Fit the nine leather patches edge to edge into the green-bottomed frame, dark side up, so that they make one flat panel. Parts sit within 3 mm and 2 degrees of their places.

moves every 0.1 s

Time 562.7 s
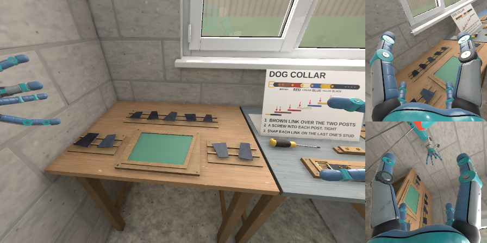C534 R549525275401506513511472595126t500427623i572500623m500572623r428500623e599535197 L416530324569507572567457439126t500573623i573500623m500427623r427500623e395534216 E528535

R500499500 L500499500
R500501500 L500501500
R500507500e498509500 L500507500e498507499
R500515499e498518500 L500515499e497514499
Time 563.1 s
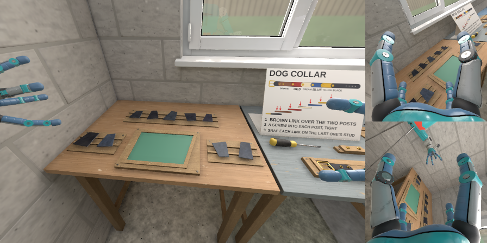C534 R549526276401506514511472595126t500427623i572500623m500572623r428500623e599535197 L417531324569507572567457439126t500573623i573500623m500427623r427500623e395533216 E528535

R500521499e498523500 L499521499e498519499
R500525500e497524500 L500525500e500521500
R500523500e498523500 L500523500e500521500
R499521500e499522500 L500521500e499520500
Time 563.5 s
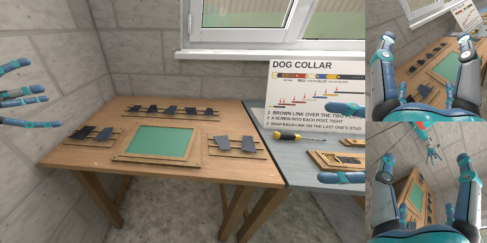C534 R549527275401506513511472595126t500427623i572500623m500572623r428500623e598535197 L416532324569507572567457439126t500573623i573500623m500427623r427500623e394532216 E528535

R499519500e499522500 L500520500e499519500
R500520500e499522500 L500520500e499519500
R500519500e500521500 L500519500e499519500
R500519500e500521500 L500519499e499520499
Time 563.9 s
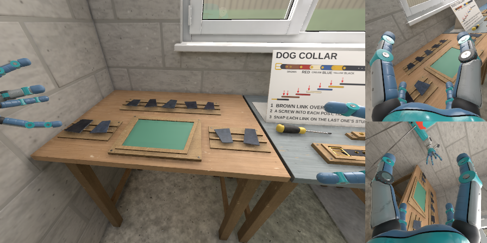C534 R549527275401506513511472595126t500427623i572500623m500572623r428500623e597536197 L416532324569507572567457439126t500573623i573500623m500427623r427500623e394532216 E528535

R500518499e500522500 L500518499e499520499
R500514499e501521501 L500514500e497519499
R500508500e501515501 L500508500e497512500
R500501500
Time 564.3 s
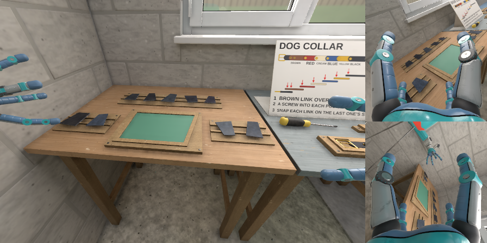C534 R549525275401506514511472595126t500427623i572500623m500572623r428500623e598536197 L417530324569507572567457439126t500573623i573500623m500427623r427500623e393531215 E528535

hold
hold
hold
L500499500
B501500497
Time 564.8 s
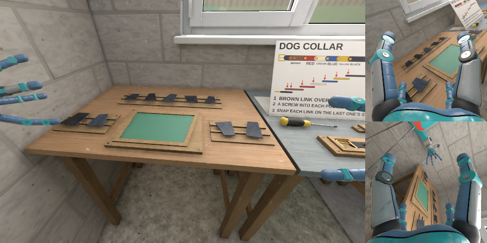C534 R549525275401506513511472595126t500427623i572500623m500572623r428500623e598536197 L416530324569507572567457439126t500573623i573500623m500427623r427500623e393532215 E528535

B503500489
B505500476
B507500463
B510499451
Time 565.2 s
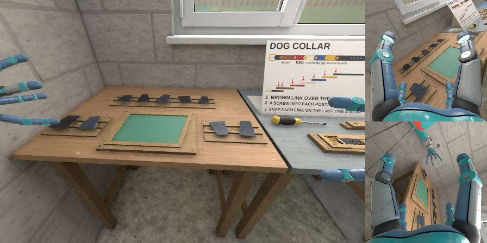C534 R549525275401506513511472595126t500427623i572500623m500572623r428500623e598537197 L416530324569507572567457439126t500573623i573500623m500427623r427500623e393532216 E528535

L501499501 B512498442
R501500500 B514498435
B516497428
R501499500 L501500500 B517496425
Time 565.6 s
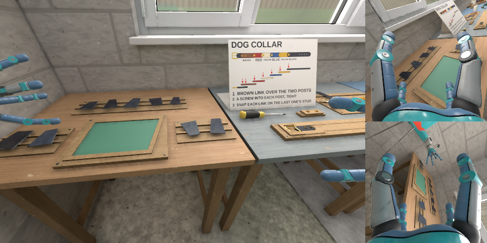C534 R549525275401506514511472595126t500427623i572500623m500572623r428500623e598537197 L417530324569507572567457439126t500573623i573500623m500427623r427500623e393532216 E528535

B517495424
L500499500 B518494425
B518492431
B518491437
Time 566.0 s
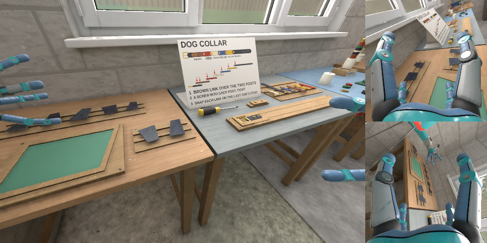C534 R549525275401506514511472595126t500427623i572500623m500572623r428500623e598536197 L417530324569507572567457439126t500573623i573500623m500427623r427500623e393532216 E528535

B516490442
L499499499 B515488451
L500499499 B513487460
B510487469
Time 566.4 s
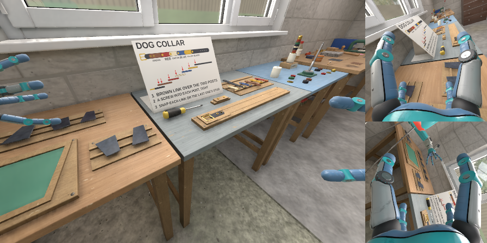C534 R549525275401506514511472595126t500427623i572500623m500572623r428500623e597536197 L417530324569507572567458439126t500573623i573500623m500427623r427500623e393532215 E528535

B508485479
L498499498 B505485486
R499499501 L499499499 B502484496
R498498500 B500484502
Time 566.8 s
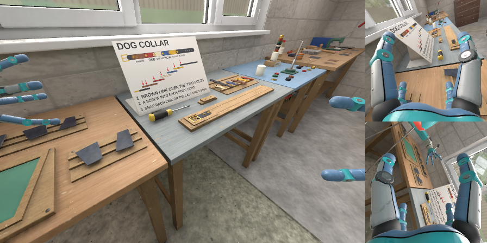C534 R549525275401506514511472595126t500427623i572500623m500572623r428500623e597536197 L416530324569507572567457439126t500573623i573500623m500427623r427500623e393532215 E528535

B500484510
B502484523
B505484539
L499499500 B508485555
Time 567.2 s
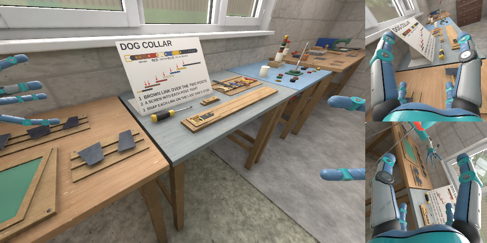C534 R549525275401506514511472595126t500427623i572500623m500572623r428500623e597537197 L416530324569507572567458439126t500573623i573500623m500427623r427500623e393532215 E528535

L499499499 B510485571
B511486585
R499499500 L499499499 B513488595
R499499501 B515489601
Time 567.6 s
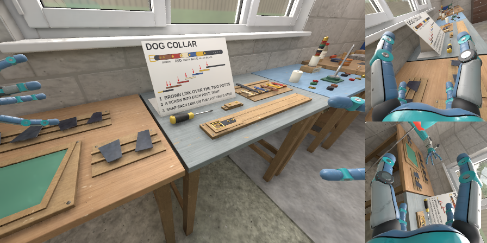C534 R549525275401506514511472595126t500427623i572500623m500572623r428500623e597537197 L416530324569507572567458439126t500573623i573500623m500427623r427500623e393531215 E528535

B516491604
L500499500500499500500 B516492607
B516494603
B516496596
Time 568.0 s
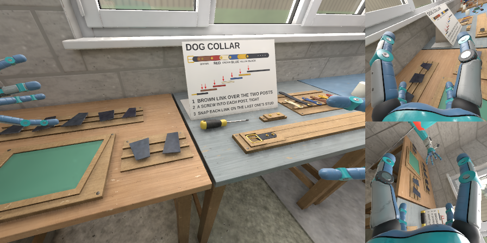C534 R549525276401506513511472595126t500427623i572500623m500572623r428500623e597537198 L416530324569507572568458440126t500573623i573500623m500427623r427500623e393531215 E528535

B515497588
B514499577
B513500563
L500499501 B511502549
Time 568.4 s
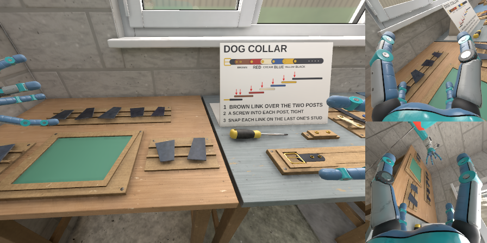C534 R549525276401506513511472595126t500427623i572500623m500572623r428500623e597537198 L416530324569507572568458440126t500573623i573500623m500427623r427500623e393531215 E528535

R500499500 L501499501500501500500 B508502535
L501498500 B505503519
hold
R500499499 L501499500
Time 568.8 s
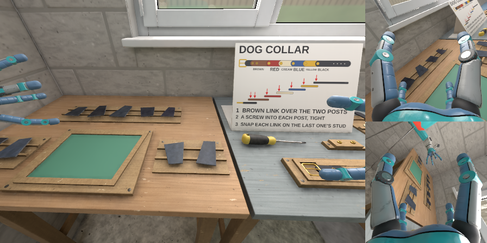C534 R549525275401506513511472595126t500427623i572500623m500572623r428500623e597536197 L416530324569507572567457439126t500573623i573500623m500427623r427500623e392531215 E528535

hold
L500499499
hold
hold
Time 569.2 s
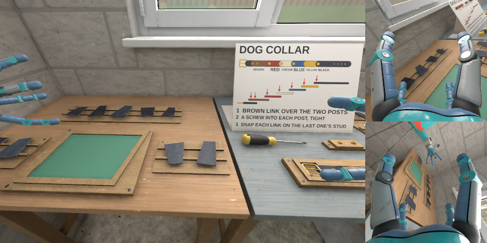C534 R549525275401506513511472595126t500427623i572500623m500572623r428500623e597536197 L416530324569507572567457439126t500573623i573500623m500427623r427500623e393532215 E528535

hold
B500500500 E504500
E524499
E553498
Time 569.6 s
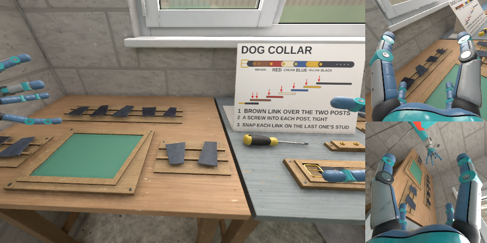C534 R550525274401506516514472595126t500427623i572500623m500572623r428500623e597536195 L419530326571507570566457438126t500573623i573500623m500427623r427500623e392532218 E530535

E580497
E590497
E577498
E548499
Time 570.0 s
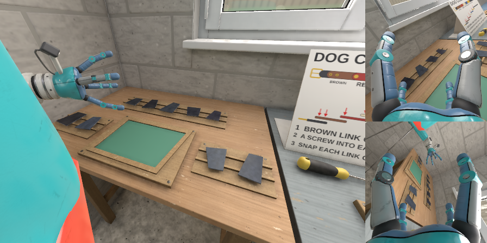C534 R562525254412506548544472585126t500427623i572500623m500572623r428500623e580537164 L456530347590507543541457420126t500573623i573500623m500427623r427500623e395532254 E549534

hold
hold
hold
hold
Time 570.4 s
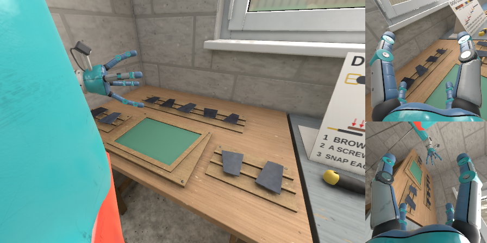C533 R564525249416506555551472581126t500427623i572500623m500572623r428500623e574537158 L465530350593507535535457416126t500573623i573500623m500427623r427500623e397532262 E554534

hold
hold
hold
Li505500498r495500498
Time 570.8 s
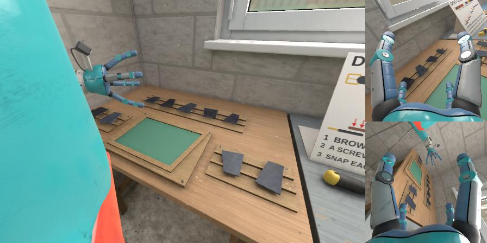C533 R564525249416506555551472581126t500427623i572500623m500572623r428500623e574537158 L465530350593507535535457416126t500573623i573500623m500427623r427500623e397532262 E554534

Li512500494r488500494
Li516500491r484500491
Li513500492r487500492
Li511500492r489500492
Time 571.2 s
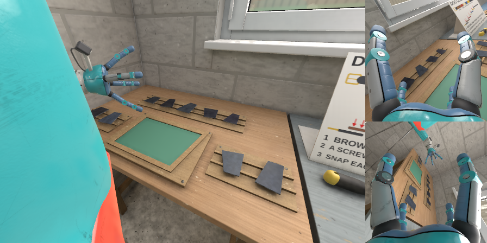C533 R564525249416506555551472581126t500427623i572500623m500572623r428500623e574537158 L465530350593507535535458416126t500573623i587500616m500427623r413500616e397532262 E554534

Li510500492r490500492
Li507500494r493500494
hold
hold
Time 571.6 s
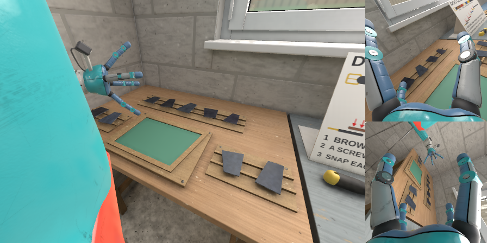C533 R564525249416506555551472581126t500427623i572500623m500572623r428500623e574537158 L465530350593507535535457416126t500573623i595500609m500427623r405500609e397532262 E554534

L501499501501500501500
L502500503502500502500
L505501505504500504500
L507502508506499506500
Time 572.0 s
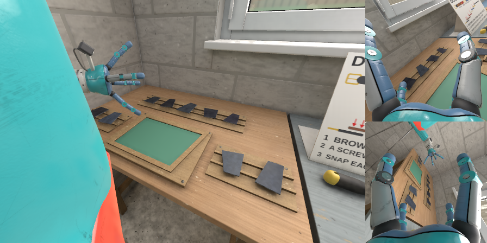C533 R564525249416506555551472581126t500427623i572500623m500572623r428500623e574537158 L466531351593509535536461415126t500573623i596500608m500427623r404500608e397532264 E554534

L509502511508499507500e496499513
L511502514510499509500e494498518
L513502516512500511500e495499521
L515500518515499512500e496499523
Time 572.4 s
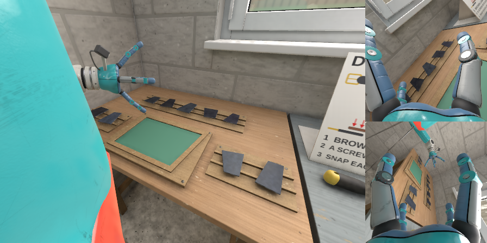C533 R564525249416506555551472581126t500427623i572500623m500572623r428500623e574537158 L471532357591516538541479411126t500573623i596500608m500427623r404500608e395532271 E554534

L517499520518499513500e496498525
L518495521522499513500e496496528
L519491523525499514500e496495531
L520486524528499514500e497494533
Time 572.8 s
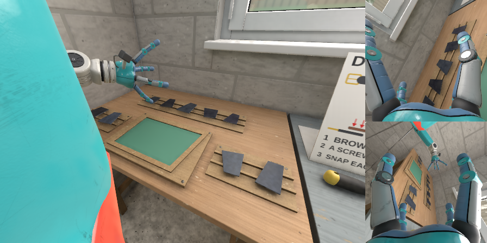C533 R564525249416506555551472581126t500427623i572500623m500572623r428500623e574537158 L479531367587520545543516411126t500573623i596500608m500427623r404500608e394530283 E554534

L521480524531499513500e499493534
L523474523534500512500e500491535
L524467520536500511500e502490536
L525459516540500510500e503488536
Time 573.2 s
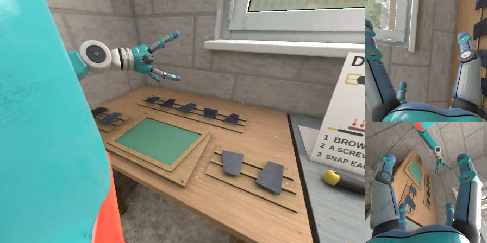C533 R564525249416506555551472581126t500427623i572500623m500572623r428500623e574537158 L488521377584511554536563431126t500573623i596500608m500427623r404500608e394527298 E554534

L527453511543501508500e504487536
L528448504545503506500e505486535
L528445495546504504500e507484534
L528444485547506502500
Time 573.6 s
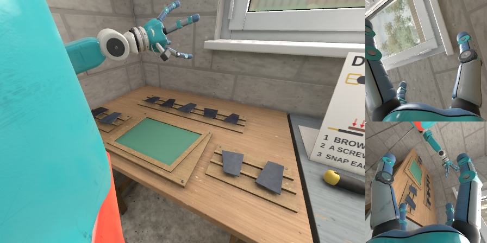C533 R564525249416506555551472581126t500427623i572500623m500572623r428500623e574537158 L500499379585484550527595484126t500573623i596500608m500427623r404500608e396521313 E554534

L529445474549508501500
L527451465550510501500e509481531
L525457456550512501500e510479529
L523467448549515501500e511478528
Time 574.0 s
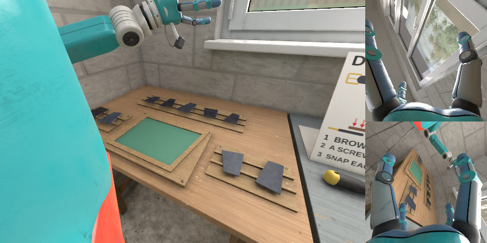C534 R564525249416506555551472581126t500427623i572500623m500572623r428500623e574537158 L513477364591461515528583549126t500573623i596500608m500427623r404500608e400512327 E554534

L519477443549517502500e511477526
L515489442548519503500e511477524
L510500443548521504500e512477522
L504511449547521506500e512476520
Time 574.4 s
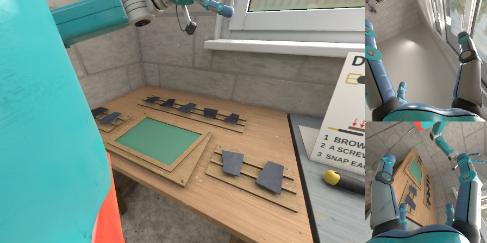C533 R564525249416506555551472581126t500427623i572500623m500572623r428500623e574537158 L520472338589472463545534583126t500573623i596500608m500427623r404500608e405502337 E554534

L499521457545520508500e511476518
L495527467543519510500e511477516
L492532478542517513500e512477515
L489533492541515514500e510477513
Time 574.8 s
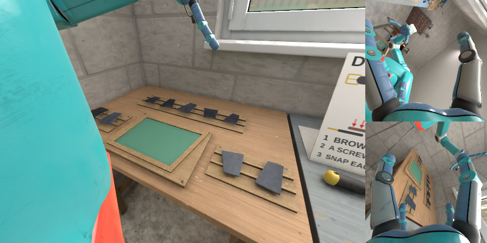C533 R564526249416506555551472581126t500427623i572500623m500572623r428500623e574537158 L518485322575518436566489574126t500573623i596500608m500427623r404500608e410493344 E554534

L487532504539512515500e509479511
L485528515538509516500e510477510
L485523523536506516500e507480508
L484516530534503516500e508480507
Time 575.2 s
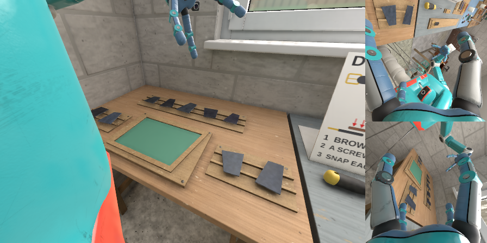C533 R564525249416506555551472581126t500427623i572500623m500572623r428500623e574537158 L512499328556567451580470552126t500573623i596500608m500427623r404500608e413484348 E554534

L484510534532500515500e505481505
L484504536529498514500e503481504
L484498537527496513500e505483504
L485494535524495511500e505487503
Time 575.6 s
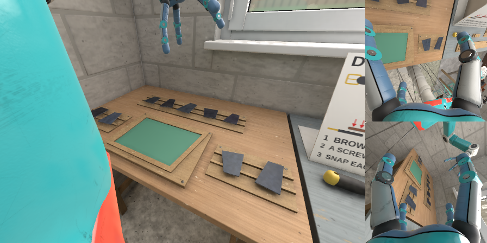C533 R564525249416506555551472581126t500427623i572500623m500572623r428500623e574537158 L505502344540591487586468540126t500573623i596500608m500427623r404500608e415476350 E554534

L486490532522495510500e503488502
L486487529520495508500e501486501
L487487524517495507500e501488501
L489488520514495506500e501493501
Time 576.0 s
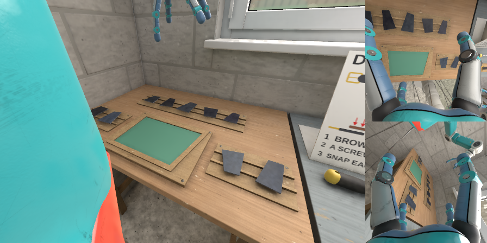C533 R564525249416506555551472581126t500427623i572500623m500572623r428500623e574537158 L499497358528594517587467537126t500573623i596500608m500427623r404500608e416470350 E554534

L492489516511495504500e502495501
L493491512508496503500e500495500
L495493507505498502500e501496500
L497496503503499501500
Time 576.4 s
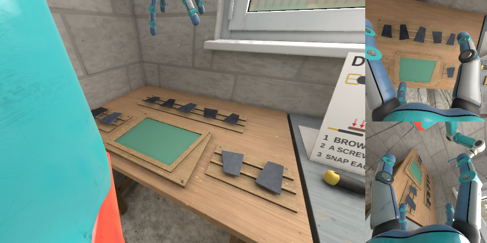C533 R564526249416506555551472581126t500427623i572500623m500572623r428500623e574537158 L496495364522593530587467537126t500573623i596500608m500427623r404500608e416469351 E554534

hold
hold
hold
hold
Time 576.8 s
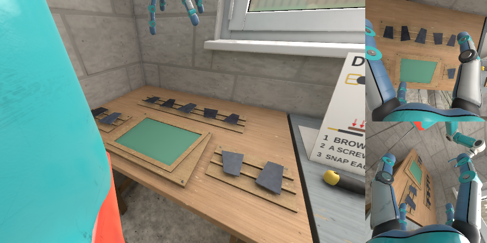C533 R564526249416506555551472581126t500427623i572500623m500572623r428500623e574537158 L496494364522592532587467537126t500573623i596500608m500427623r404500608e416469351 E554534

hold
L499498499
hold
hold
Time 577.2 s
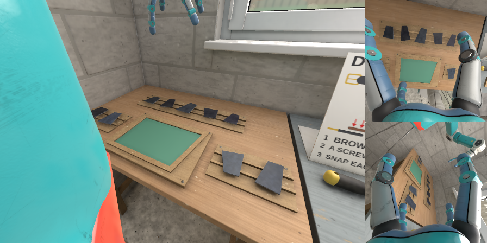C533 R564526249416506555551472581126t500427623i572500623m500572623r428500623e574537158 L496494364522592532587467537126t500573623i596500608m500427623r404500608e416469350 E554534

hold
L496505507498492499500t500493500m500507500
L491513515496482497500t500488500m500512500
L488519521495474493500t500488500m500512500
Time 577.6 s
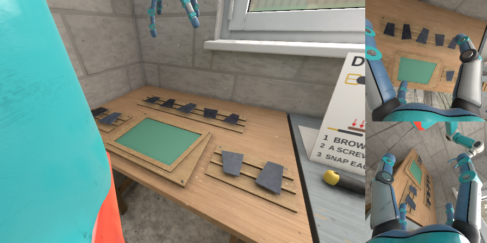C533 R564526249416506555551472581126t500427623i572500623m500572623r428500623e574537158 L494497367520593531581466549119t500566624i596500608m500434624r404500608e415470350 E554534

L486522524496468491500t500491500m500511500
L485524526498465490500t500494500m500511500
L484526528500465490500t500495500m500511500e491522494
L483528529500466489500t500495500m500511500e492526493
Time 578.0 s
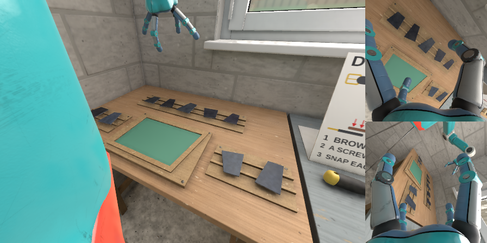C533 R564525249416506555551472581126t500427623i572500623m500572623r428500623e574537158 L488507378516592536542460581095t500556624i596500608m500447624r404500608e411477348 E554534

L482530531500467489500t500494500m500511500
L482531532499467489500t500493500m500511500
L483532531497468489500t500492500m500505500
L483533531497468489500t500492500m500505500
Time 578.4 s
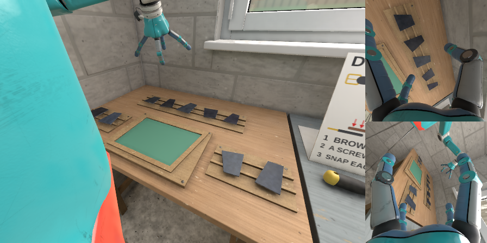C533 R564526249416506555551472581126t500427623i572500623m500572623r428500623e574537158 L481521392513591540492460591076t500548624i596500608m500459624r404500608e408488345 E554534

L482532530497469489500t500492500
L483531528493469490500t500496500m500502500
L484531527489468492500t500495499i500500501m500512498r500500501
L486530526484468495500m500501500
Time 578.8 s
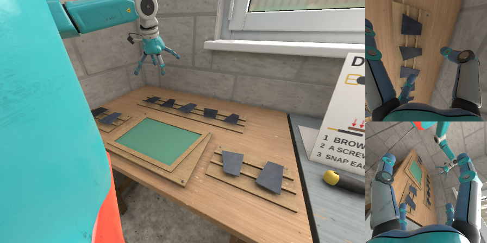C533 R564526249416506555551472581126t500427623i572500623m500572623r428500623e574537158 L473536405508593535446475580065t500541623i596500608m500462623r404500608e413498344 E554534

L487528524479471498500t500498500m500499500
L490524519479477502500
L491521514481484504500
L492520512482488505500
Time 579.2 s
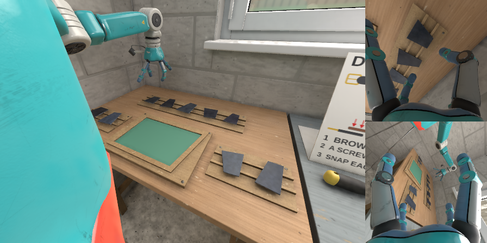C534 R564526249417506555551472581126t500427623i572500623m500572623r428500623e574537158 L469548413499600506421495561063t500539623i596500609m500462623r404500609e429499350 E554534

L493520509486493504500
L495518505490496503500
L496511501
L498502500499500501500
